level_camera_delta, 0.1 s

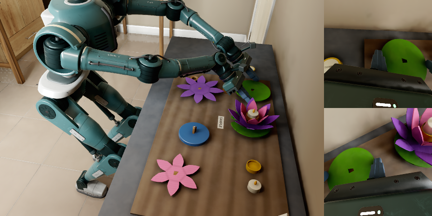R 353 700 875, 66 65 -37, -47 -2 -88, 0. L 421 698 1021, 70 64 -33, -43 1 -90, 0. Base. Camera 1472, 0 65 76, 100 1 0

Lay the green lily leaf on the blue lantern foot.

R500469507501498499500 L493470490498502500500 B500500500
